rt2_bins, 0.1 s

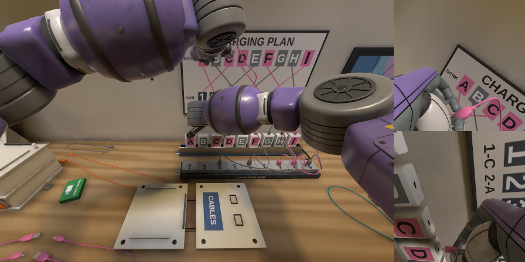R 698 -139 132, 10 -75 -65, 99 2 13, 0, tips 15 40 124, 16 55 125, 6 45 63, -10 43 56. L 647 -69 402, 68 -60 -42, -67 -74 0, 4, tips 17 -34 106, 19 -60 108, 6 -45 63, -10 -43 55. Base. Head 0 33. Camera 200 0 438, 84 0 -54, 0 -100 0

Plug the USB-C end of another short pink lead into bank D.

0 128 128 127 128 128 128 255 128 128 128 128 128 128 128 128 128 128 128 128 128 128 128 128 128 128 255 128 128 128 128 128 128 128 128 128 128 128 128 128 128 128 128 128
